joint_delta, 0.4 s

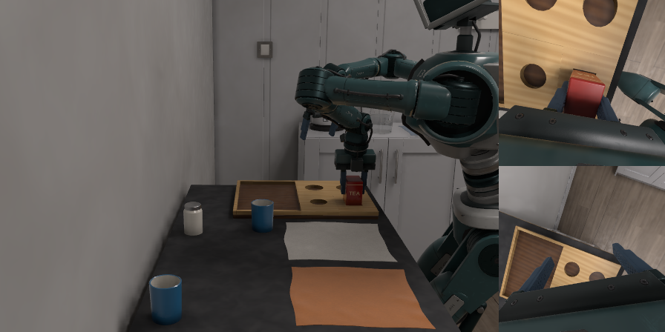R joints 100 59 -99 120 -104 90 -78, 440 -273 181, 24 -19 -95, -65 -76 -1, 110. L joints 96 4 -114 113 -100 59 -142, 295 -67 62, 4 -15 -99, -96 -28 0, 45. Torso joints 393. Base. Camera 120 1511 543, 29 -92 -25, -95 -30 0

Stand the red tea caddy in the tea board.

L489496489493486493503491 B500500500
